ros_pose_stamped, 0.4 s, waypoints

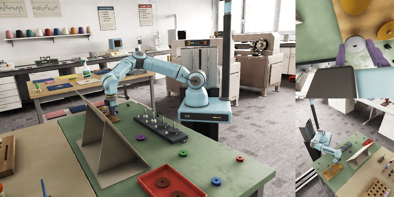R 404 -446 57, 0 0 -100, -64 -77 0, 47. Base. Camera 1408 132 481, -90 -32 -29, -31 95 -8
pose: {position: {x: 0.4044, y: -0.4458, z: 0.0572}, orientation: {x: 0.939, y: -0.343, z: -0.001, w: 0.001}}
gripper: {position: 0.0468}
base: {forward: 0.0000, left: 0.0000, turn_left: 0.000}

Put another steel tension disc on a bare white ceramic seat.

pose: {position: {x: 0.4143, y: -0.2947, z: 0.1024}, orientation: {x: 0.939, y: -0.343, z: -0.002, w: 0.002}}
gripper: {position: 0.0390}
